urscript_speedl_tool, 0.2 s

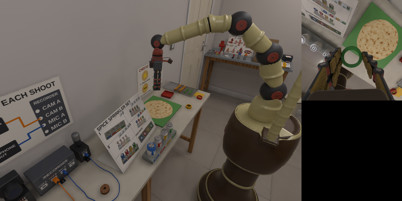R 43 511 968, 0 100 0, -8 0 100, 49. Base. Camera 1695, 1 55 84, 100 -1 0

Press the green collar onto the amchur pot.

speedl(in_tool([-0.014, -0.022, 0.027, 0.00, -0.01, 0.09]), a=5)
rq_move(177)
set_base([0.000, 0.000, 0.00])
